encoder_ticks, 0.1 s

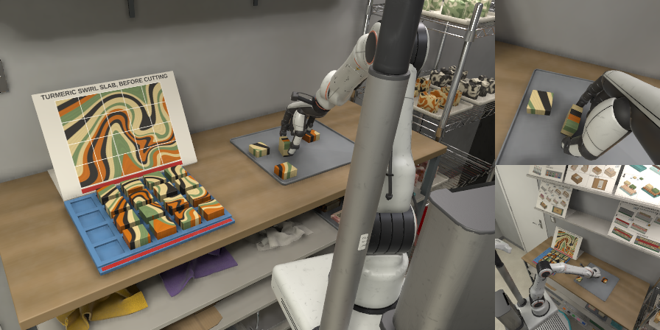R joints 15 13 114 40 29 -51, 653 -51 42, 2 26 -97, 100 -9 -1, 44, tips 22 21 177, 21 112 178, 9 61 105, -14 57 93, -30 56 84. Torso joints 461. Base. Camera -507 507 724, 80 -29 -52, -32 -95 4
2224,2199,3343,2500,2377,1466,44,22,21,177,21,112,178,9,61,105,-14,57,93,-30,56,84,461,0,0,2048

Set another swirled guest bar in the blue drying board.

2278,2233,3334,2639,2480,1310,44,22,21,177,21,112,178,9,62,105,-14,57,93,-30,56,84,461,0,0,2048
